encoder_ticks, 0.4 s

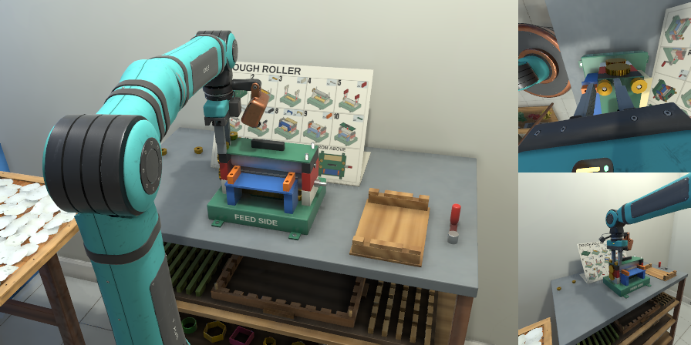R joints 10 -9 107 0 82 91, 555 -91 176, 0 0 -100, 98 -19 0, 33. Base. Camera -545 -185 737, 86 1 -50, -2 -100 -5
2167,1946,3267,2049,2980,3079,33,0,0,2048

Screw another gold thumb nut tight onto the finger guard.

2168,1945,3267,2049,2978,2492,33,0,0,2048
